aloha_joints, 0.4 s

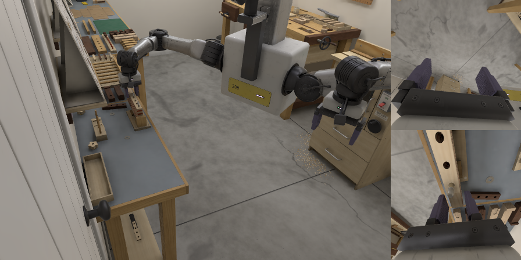R joints 121 97 -120 123 -92 93 142, 337 -490 106, 0 0 -100, 91 -42 0, 36. L joints 10 114 12 123 122 -94 35, 322 410 316, 0 0 -100, 0 -100 0, 94. Torso joints 359. Base. Camera 1080 531 784, -62 -52 -59, -65 76 2
[0.178, 1.991, 0.204, 2.153, 2.132, -1.646, 0.611, 1.00, 2.120, 1.692, -2.097, 2.145, -1.612, 1.621, 2.478, 0.38, 0.359, 0.000, 0.000, 0.000]

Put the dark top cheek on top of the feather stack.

[0.179, 1.991, 0.203, 2.154, 2.132, -1.647, 0.611, 1.00, 2.138, 1.683, -2.027, 2.118, -1.565, 1.692, 2.297, 0.38, 0.359, 0.000, 0.000, 0.000]
